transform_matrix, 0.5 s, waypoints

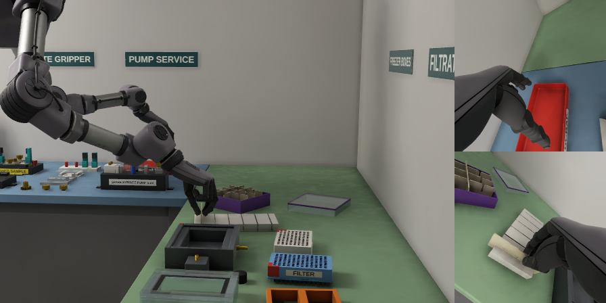R 334 -518 900, 7 -5 -100, 85 -52 8, 3, tips 15 39 125, 21 56 125, 5 58 126, -11 40 66, -27 37 59. L 587 209 957, 0 0 -100, -100 0 0, 96, tips 15 12 123, 26 -105 124, 5 -106 125, -16 -106 122, -40 -102 103. Base. Camera -434 -1781 1290, 55 82 -16, 83 -56 0
right matrix: 0.525 0.848 0.068 0.334 0.851 -0.523 -0.047 -0.518 -0.004 0.083 -0.997 0.900; gripper: 0.003; thumb: 0.015 0.039 0.125; index: 0.021 0.056 0.125; middle: 0.005 0.058 0.126; ring: -0.011 0.040 0.066; little: -0.027 0.037 0.059
left matrix: 0.000 -1.000 0.000 0.587 -1.000 0.000 0.000 0.209 0.000 0.000 -1.000 0.957; gripper: 0.096; thumb: 0.015 0.012 0.123; index: 0.026 -0.105 0.124; middle: 0.005 -0.106 0.125; ring: -0.016 -0.106 0.122; little: -0.040 -0.102 0.103
base: 0.000 0.000 0.000

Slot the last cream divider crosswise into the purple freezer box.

right matrix: 0.526 0.848 0.069 0.334 0.851 -0.523 -0.047 -0.518 -0.004 0.083 -0.997 0.920; gripper: 0.001; thumb: 0.016 0.053 0.120; index: 0.021 0.050 0.124; middle: 0.005 0.051 0.123; ring: -0.011 0.040 0.064; little: -0.027 0.037 0.057
left matrix: 0.000 -1.000 0.000 0.586 -1.000 0.000 0.000 0.209 0.000 0.000 -1.000 0.957
